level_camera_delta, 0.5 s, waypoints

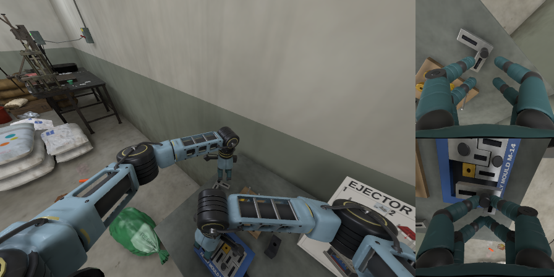R 5 522 141, -2 100 2, -56 1 -83, 8, tips 19 -12 130, 19 12 130, -19 4 130, -19 -5 130. L 73 541 407, 0 100 0, 2 0 100, 27, tips 19 21 131, 19 -22 131, -19 -21 131, -19 21 131. Base. Camera 623, 0 62 78, 100 0 0

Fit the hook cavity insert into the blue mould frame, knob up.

R500512500500501500492t500529481i500457465m500461464r500539464 L501500500500500500501t500500500i500500500m500501500r500500500 B500500500
